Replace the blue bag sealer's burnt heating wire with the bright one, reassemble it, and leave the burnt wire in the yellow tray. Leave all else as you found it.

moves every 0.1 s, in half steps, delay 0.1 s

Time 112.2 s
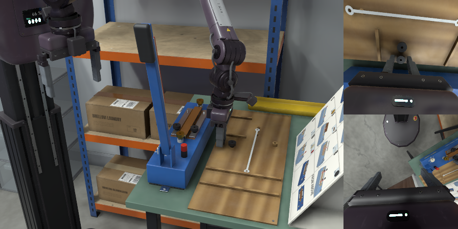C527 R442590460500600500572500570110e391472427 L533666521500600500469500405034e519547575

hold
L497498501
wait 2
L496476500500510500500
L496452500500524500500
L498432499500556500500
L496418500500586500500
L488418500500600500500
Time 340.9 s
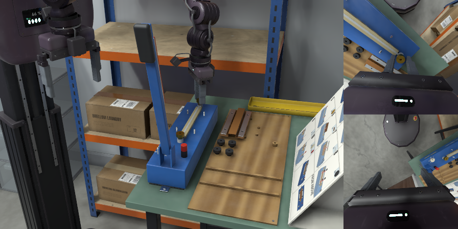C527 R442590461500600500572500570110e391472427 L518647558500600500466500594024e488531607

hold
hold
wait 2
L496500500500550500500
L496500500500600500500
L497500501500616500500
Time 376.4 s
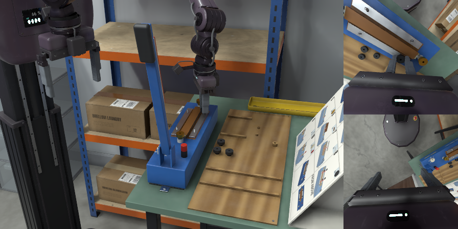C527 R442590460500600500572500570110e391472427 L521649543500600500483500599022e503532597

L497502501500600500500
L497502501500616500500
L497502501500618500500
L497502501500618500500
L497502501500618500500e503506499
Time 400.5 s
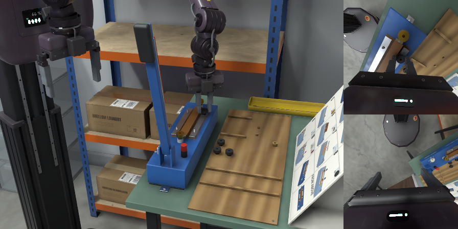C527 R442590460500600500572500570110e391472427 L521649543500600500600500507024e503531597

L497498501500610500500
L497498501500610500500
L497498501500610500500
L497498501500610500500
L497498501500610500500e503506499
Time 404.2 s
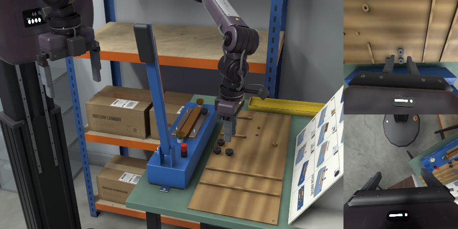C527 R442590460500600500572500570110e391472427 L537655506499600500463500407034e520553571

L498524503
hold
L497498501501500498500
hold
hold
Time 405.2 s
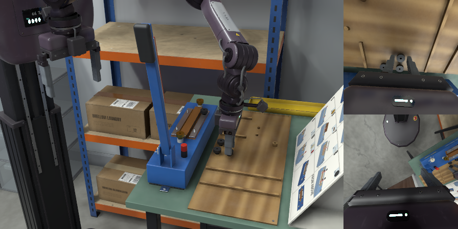C527 R442590460500600500572500570110e391472427 L538665506500600500470500405034e520558568

hold
hold
L497496501500500500479
L499498502
hold
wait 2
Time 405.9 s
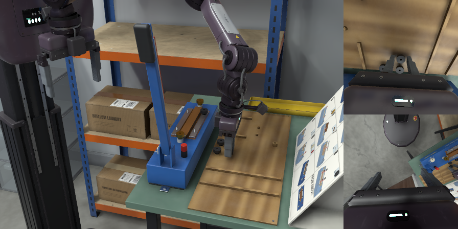C527 R442590460500600500572500570110e391472427 L538666507500600500470500405030e519559568

hold
hold
hold
L497476498498498499500
L498452499498488499500
L497434501500450500500
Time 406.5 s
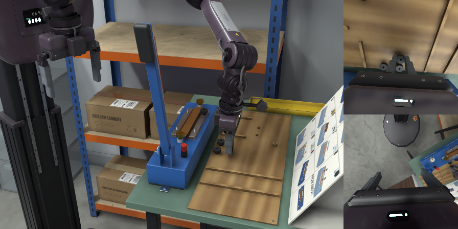C527 R442590460500600500572500570110e391472427 L538662506500600500472500404022e519558569

L495426501502412501500
L493424500502394501500e503474511
L486432504500390500500
L470448508500388500500
L454464512502388501500
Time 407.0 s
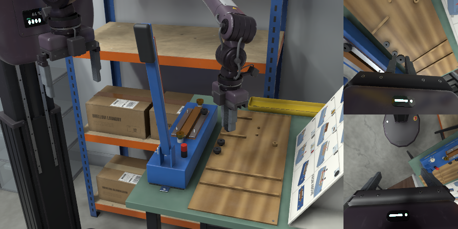C527 R442590460500600500572500570110e391472427 L535644507501600500557499418022e519551574

L439480518502388501500
L427492522500388500500
L421498524500386500500
L420498523499386502500
L421498524499388502500
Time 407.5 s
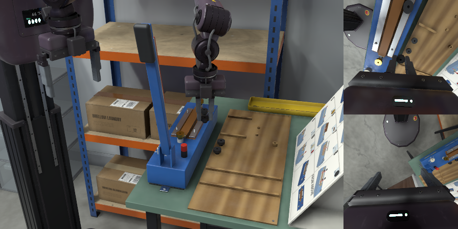C527 R442590461500600500572500570110e391472427 L517640513500600500599500512022e516547581

L422500522500388500500
L428506521500388500500
L441514519500396500500
L463524511500422500500
L485530503500452500500
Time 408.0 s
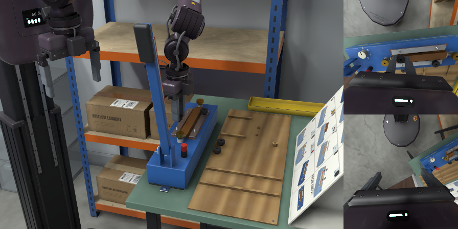C527 R442590460500600500572500570110e391472427 L499642518500600500542500591022e513546585

L496520500500476500500
hold
hold
hold
hold
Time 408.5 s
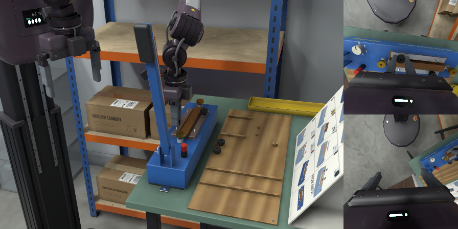C527 R442590460500600500572500570110e391472427 L498646519500600500527500596022e513547585

L498500499
L500504500
L500506500
L497506501
L496506500
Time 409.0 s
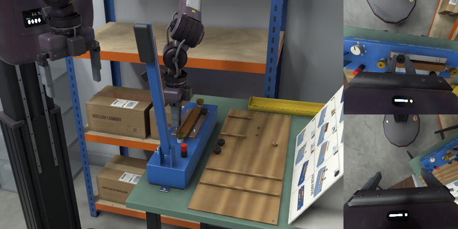C527 R442590460500600500572500570110e391472427 L499647518500600500527500596022e513548584

L496506500
L497506501
hold
hold
L497502501500550500500
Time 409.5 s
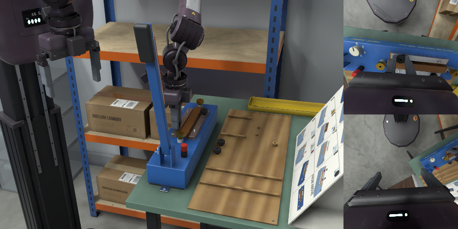C527 R442590460500600500572500570110e391472427 L498649518500600500527500596022e513548584

L497502501500600500500
L497502501500616500500
L497502501500616500500
L497502501500618500500e503498495
L497502501500618500500
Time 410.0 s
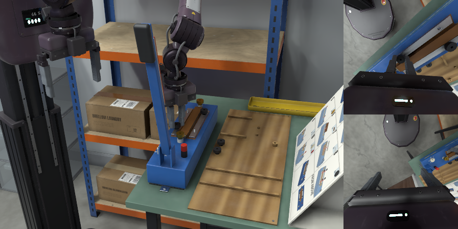C527 R442590460500600500572500570110e391472427 L498649518500600500593500536022e513548584

L497502501500616500500
L497502501500616500500
L497502501500618500500
L497502501500618500500
L497502501500618500500
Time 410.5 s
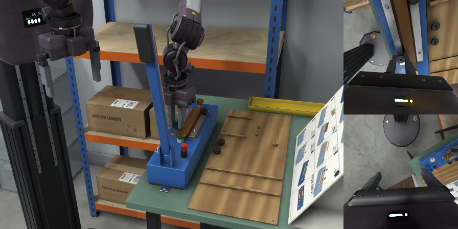C527 R442590460500600500572500570110e391472427 L498649518500600500573500431022e514548584

L497502501500618500500
L497502501500618500500
L497502501500618500500
L497502501500618500500
L497502501500618500500
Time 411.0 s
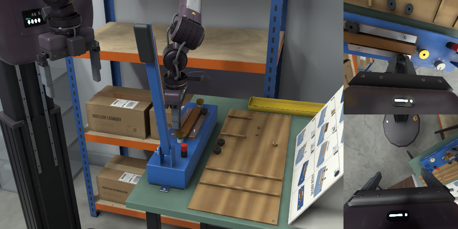C527 R442590460500600500572500570110e391472427 L498649518500600500470500405022e514548584

L497502501500618500500e506494494
L497502501500618500500
L497502501500618500500
L497502501500616500500
L497502501500616500500
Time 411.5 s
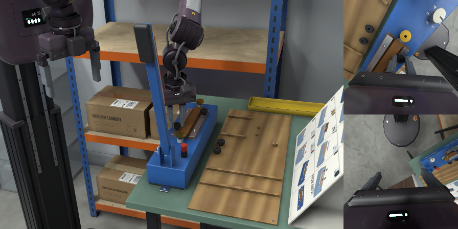C527 R442590460500600500572500570110e391472427 L498649518500600500401500487022e514547583

L497502501500618500500
L497502501500618500500
L497502501500614500511
L497502501500594500500
L497502501500566500500
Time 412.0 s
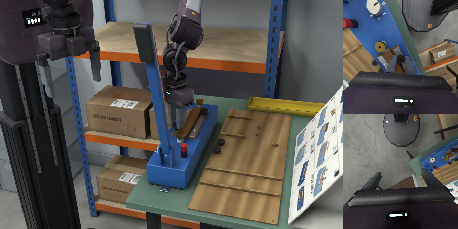C527 R442590460500600500572500570110e391472427 L498649518500600500442500581022e514547583

L497500501500512500500
L497500501500458500500
L497498501500418500500
L498498499500394500500
L497498498500386500500
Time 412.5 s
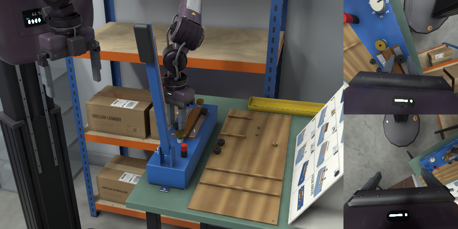C527 R442590460500600500572500570110e391472427 L498649519500600500423500563033e514547584

L496498500500384500500
L497498501500384500500
L500498500500384500500
L497498501500384500500
L497498501501384498500
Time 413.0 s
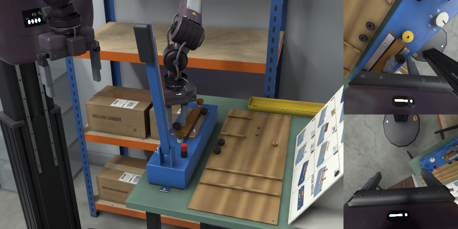C527 R442590460500600500572500570110e391472427 L498649519499600500409499458033e514548584

L498498499501384498500
L496498500500384500500
L497498501500384500500e504494498
L498498499500384500500
L498498499501384498500
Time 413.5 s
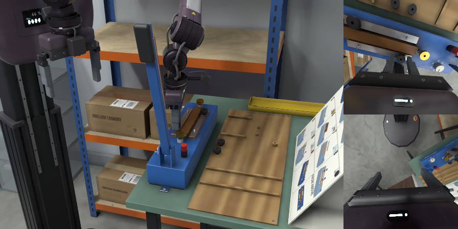C527 R442590460500600500572500570110e391472427 L498649518500600500498500400033e514547584

L496500502501384498500
L497500501500384500500
L498498499500384500500
L497498501500384500500
L498498499500384500500
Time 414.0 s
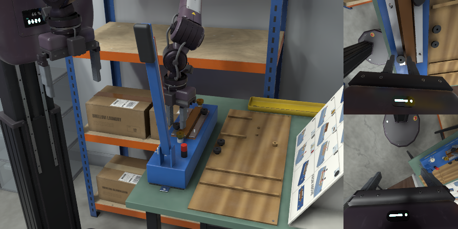C527 R442590460500600500572500570110e391472427 L498649519500600500589500455033e514548584

L498498499500384500500
L496498500500384500500
L496498500500384500500
L497498501500384500480
L497498501500384500500
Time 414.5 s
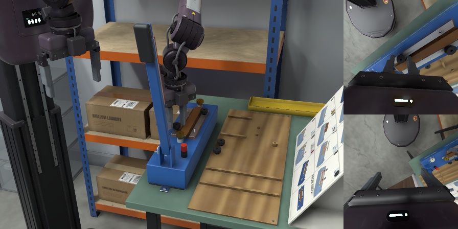C527 R442590460500600500572500570110e391472427 L498649518500600500579500561033e514548584

L497498501500392500500
L497500501500434500500
L498500499500478500500
hold
hold
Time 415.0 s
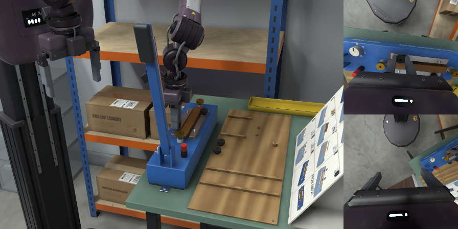C527 R442590461500600500572500570110e391472427 L498649518500600500527500596023e513548584

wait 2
L497500501500550500500
L497500501500600500500
L497500501501616498500
L498500499501616498500
L498500499500616500500e506494497
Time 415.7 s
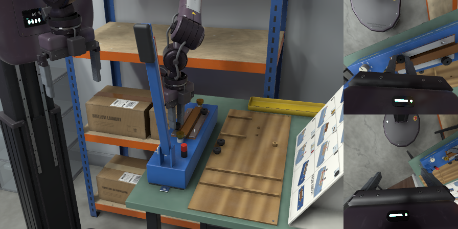C527 R442590460500600500572500570110e391472427 L498649519500600500577500563023e513548584

L498500499500616500500
L498500499500616500500
L498500499500616500500
L497500501500616500500
L497500501500616500500
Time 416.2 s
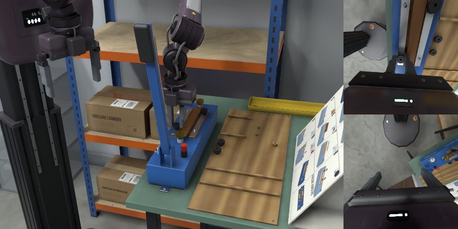C527 R442590460500600500572500570110e391472427 L498649519500600500591500458023e514548584

L496500500500616500500
L496500500500616500500
L496500500500616500500
L496500500500616500500
L496500500500616500500
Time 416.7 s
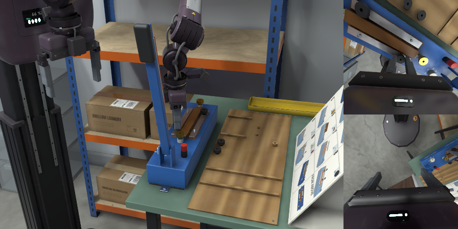C527 R442590461500600500572500570110e391472427 L499649518500600500502500400023e514548584

L497500501500616500500
L497500501500616500500
L497500501500616500500
L497500501500616500500
L497500501500616500500
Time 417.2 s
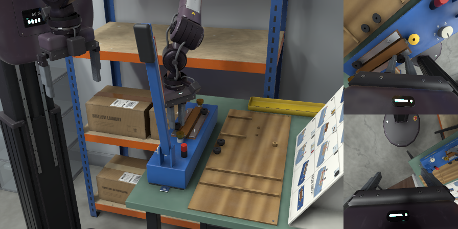C527 R442590460500600500572500570110e391472427 L498649518500600500411500455023e514547584

L497500501500616500500
L497500501500618500500
L497500501500616500500
L497500501500612500510e505494496
L497500501500594500500
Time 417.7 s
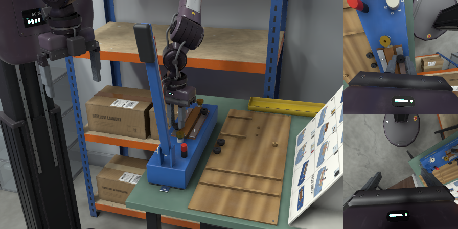C527 R442590460500600500572500570110e391472427 L498649518500600499421500561023e514547584

L497500501500564500500
L497500501500510500500
L498498499501458498500
L498498499501418498500
L498498499500394500500
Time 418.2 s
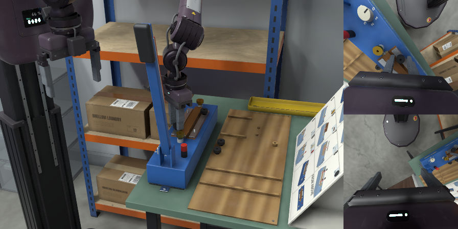C527 R442590461500600500572500570110e391472427 L498649519500600500445500583033e514547583

L497498501500386500500
L496498502500384500500
L497498501500384500500
L498498499500382500500
L498500499500384500500
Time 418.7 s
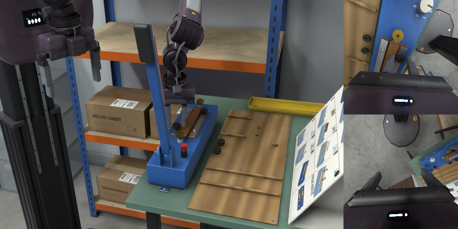C527 R442590460500600500572500570110e391472427 L498649519500600500400500491033e514547584

L498498499500384500500
L497498501500384500500
L497498501501384498500
L498498499501384498500
L496500500500384500500
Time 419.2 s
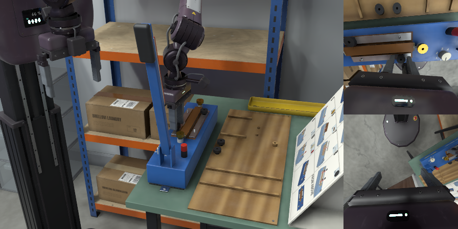C527 R442590460500600500572500570110e391472427 L499649519500600500465500406033e514548584

L496500500500384500500
L497498501500384500500
L497498501500384500500e503496495
L498498499500384500500
L498498499500384500500
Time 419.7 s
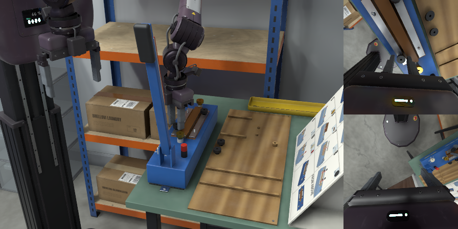C527 R442590461500600500572500570110e391472427 L498649519500600500569500428033e514548584

L496500502500384500500
L497500501500384500500
L498498499500384500500
L497498501502384501500
L497498501500384500480
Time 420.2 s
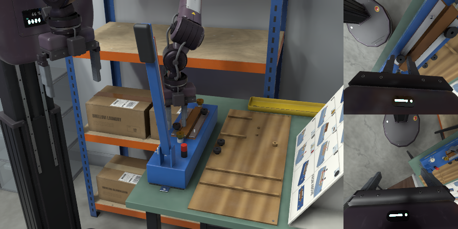C527 R442590461500600500572500570110e391472427 L498649518500600500595500531033e514548584

L498498499500384500500
L497498501500392500500
L497498501500432500500
L497500501
hold
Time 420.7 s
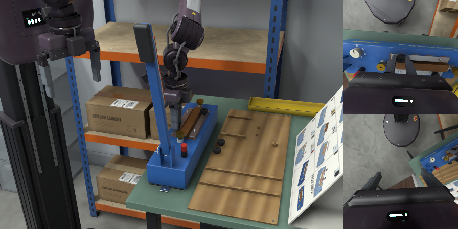C527 R442590460500600500572500570110e391472427 L498649518500600500529500596024e513548584

hold
hold
hold
L497500501500550500500
L497500501500600500500
L497500501500614500500
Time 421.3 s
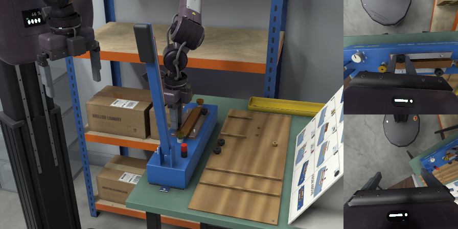C527 R442590460500600500572500570110e391472427 L498649518500600500552500585024e513548584

L497500501500616500500
L497500501500616500500
L497500501500616500500
L497500501500616500500
L497500501500616500500e506494494
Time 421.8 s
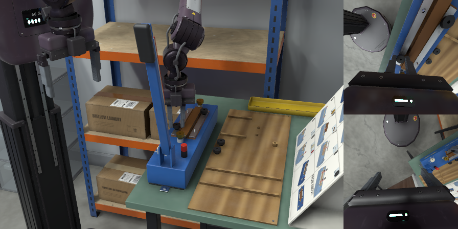C527 R442590460500600500572500570110e391472427 L498649518500600500600500490024e514548584

L497500501500616500500
L497500501500616500500
L497500501500616500500
L497500501500616500500
L497500501500616500500
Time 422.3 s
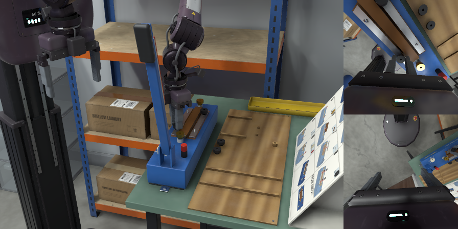C527 R442590460500600500572500570110e391472427 L498649518500600500534500406024e514548583

L497500501500616500500
L497500501500616500500
L497500501500616500500
L497500501500616500500
L497500501500616500500
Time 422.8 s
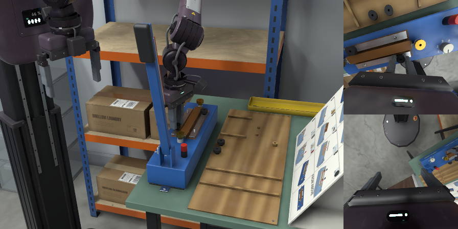C527 R442590460500600500572500570110e391472427 L498649518500600500430500428024e514547584

L497500501500616500500
L497500501500616500500
L497500501500618500500
L497500501500618500500
L497500501500616500500
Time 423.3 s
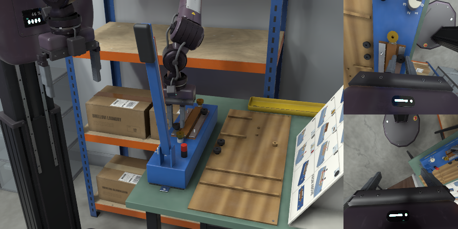C527 R442590460500600500572500570110e391472427 L498649518500600500405500532024e514547584

L497500501500612500510
L497500501500594500509
L497500501500564500500
L497500501500510500500
L497500501500458500500
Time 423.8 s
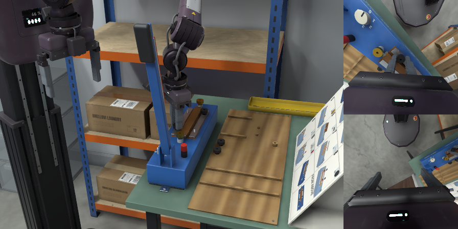C527 R442590460500600500572500570110e391472427 L498649518500600500458500591025e514547584

L498498499500418500500
L497498498500392500500e504498493
L497498498500384500500
L498498499500384500500
L496500502500384500500
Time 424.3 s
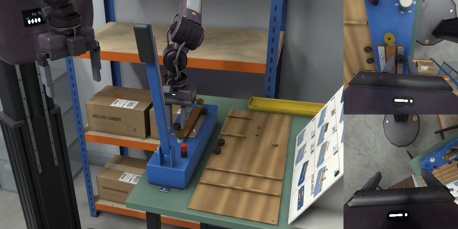C527 R442590460500600500572500570110e391472427 L498649518500600500403500524033e514547583

L497498501501384498500
L498498499501384498500
L497498501500384500500
L498498499500384500500
L498498499500384500500
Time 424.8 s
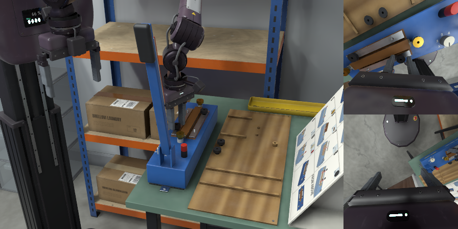C527 R442590460500600500572500570110e391472427 L498649519500600500436500423033e514547584

L497500501500384500500
L497498501500384500500
L497498501501384498500
L497498501501384498500
L497498498500384500500
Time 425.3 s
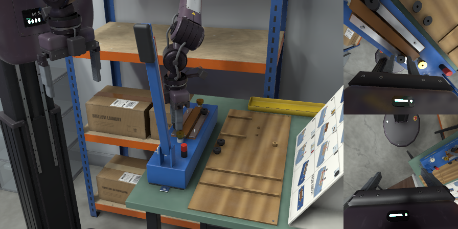C527 R442590461500600500572500570110e391472427 L498649519500600500542500409033e514548584

L496500500500384500500
L497500501500384500500
L498498499500384500500e504496498
L497498501500384500500
L498498499500384500500
